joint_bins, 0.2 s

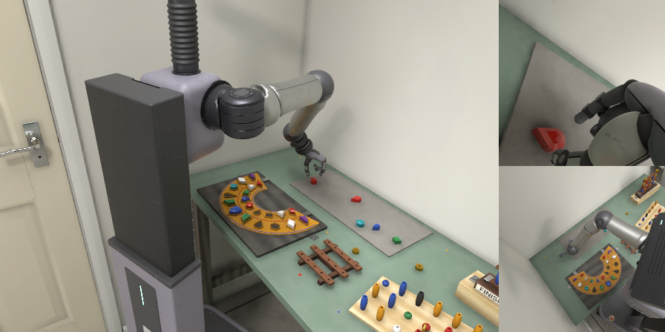R joints 95 11 35 80 68 57 -47, 555 -111 810, 0 0 -100, 69 -72 0, 21, tips 13 16 104, 13 63 105, 5 37 62, -8 34 55. Torso joints 832. Base. Camera -570 -684 1527, 69 54 -49, 62 -78 1

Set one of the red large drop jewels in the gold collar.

127 128 128 127 128 128 128 65 128 128 128 128 128 128 128 128 128 128 128 128 128 128 128 128
